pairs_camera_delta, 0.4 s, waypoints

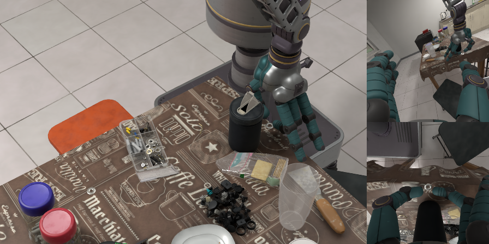R 256 -1 1803, -5 71 70, 61 58 -54, 25, tips 0 -28 208, 37 162 209, 0 25 211, -37 161 209. L 720 -206 1611, -78 54 -31, -51 -26 82, 202, tips 0 120 232, 37 -117 234, 0 -117 234, -37 -117 234. Camera 2090, -1 -68 -73

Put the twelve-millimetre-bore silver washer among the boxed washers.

R: position x=+1 y=+13 z=+12 rotation rx=-0.1 ry=+0.0 rz=+0.0 grip=-1 thumb thumb_x=+0 thumb_y=+0 thumb_z=+0 index index_x=+0 index_y=+3 index_z=-3 middle middle_x=+0 middle_y=+0 middle_z=+0 ring ring_x=+0 ring_y=+3 ring_z=-3 | L: position x=+0 y=+0 z=+0
